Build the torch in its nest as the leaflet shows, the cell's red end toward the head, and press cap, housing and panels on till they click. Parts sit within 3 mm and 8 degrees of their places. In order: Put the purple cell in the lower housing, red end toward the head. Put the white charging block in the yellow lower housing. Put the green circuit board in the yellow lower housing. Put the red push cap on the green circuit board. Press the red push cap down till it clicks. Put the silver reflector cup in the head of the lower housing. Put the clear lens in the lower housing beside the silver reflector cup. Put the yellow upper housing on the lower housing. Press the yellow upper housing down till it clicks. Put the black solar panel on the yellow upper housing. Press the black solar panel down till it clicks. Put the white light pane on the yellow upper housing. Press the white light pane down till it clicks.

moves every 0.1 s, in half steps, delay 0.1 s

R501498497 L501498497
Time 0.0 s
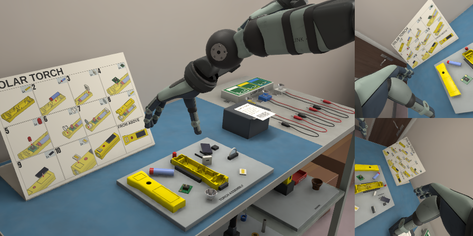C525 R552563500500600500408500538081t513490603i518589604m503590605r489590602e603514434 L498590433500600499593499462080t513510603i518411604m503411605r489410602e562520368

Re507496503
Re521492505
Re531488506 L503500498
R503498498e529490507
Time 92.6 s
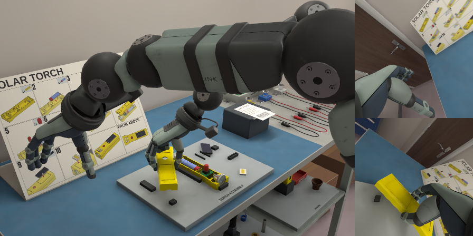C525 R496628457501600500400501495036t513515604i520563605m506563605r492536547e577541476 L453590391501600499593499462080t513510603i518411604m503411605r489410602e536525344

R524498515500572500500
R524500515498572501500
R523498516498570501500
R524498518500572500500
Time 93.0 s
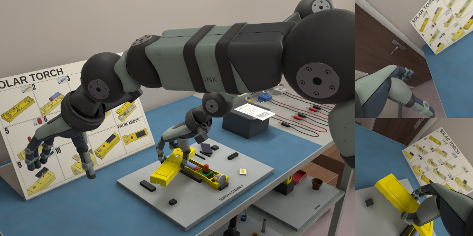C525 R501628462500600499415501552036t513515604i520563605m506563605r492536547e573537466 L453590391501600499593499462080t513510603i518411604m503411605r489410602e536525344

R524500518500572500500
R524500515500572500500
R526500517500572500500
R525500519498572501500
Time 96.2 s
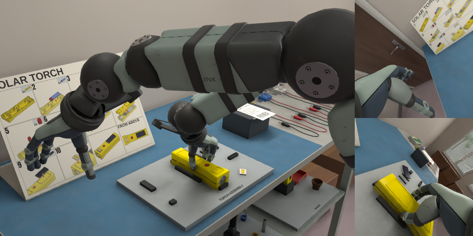C525 R517637475499600503568499573036t513515604i519563606m505563605r492536547e554555441 L453590391501600499593499462080t513510603i518411604m503411605r489410602e536525344

hold
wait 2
Rt500517497i500491498
R504500499
hold
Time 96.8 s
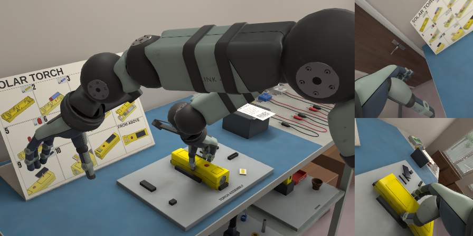C525 R517637475499600503568499573036t513515604i520563605m505563605r492536547e554555441 L453590391501600499593499462080t513510603i518411604m503411605r489410602e536525344

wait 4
R503502501
hold
hold
hold
R503502501500502500500
hold
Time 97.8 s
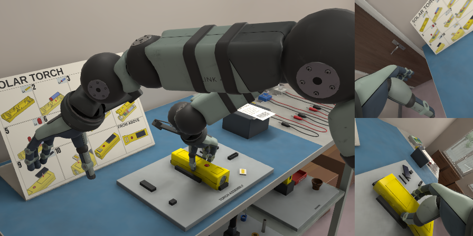C525 R517637475499600503568499573036t513515604i520563605m505563605r492536547e554555441 L453590391501600499593499462080t513510603i518411604m503411605r489410602e536525344

R503502501501502497500
hold
hold
hold
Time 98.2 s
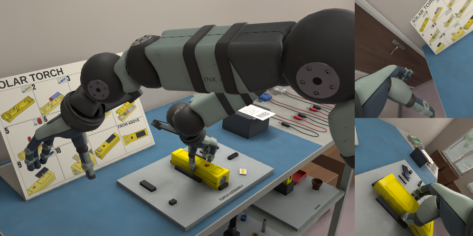C525 R517637475500600503569498572036t512515604i520563605m505563605r492536547e553556440 L453590391501600499593499462080t513510603i518411604m503411605r489410602e536525344

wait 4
R503502501500502500500
hold
hold
Rt503517497
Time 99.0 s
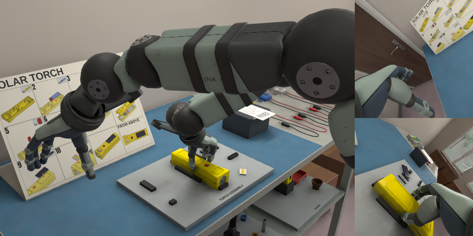C525 R517637475500600503570498572036t512515604i520563605m505563605r492536547e553556440 L453590391501600499593499462080t513510603i518411604m503411605r489410602e536525344

hold
hold
hold
Rt501509499i499496500m500496500
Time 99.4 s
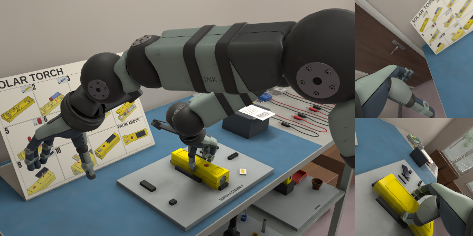C525 R517637475500600503570498572036t513514604i520563605m505563605r492536547e553556440 L453590391501600499593499462080t513510603i518411604m503411605r489410602e536525344

Rt499500500i500499500m500499500
Rt500499500i500501500m500501500
hold
Rt500499500i500501500m500501500
Ri500501500m500501500
Rt500495500i500505500m500505500
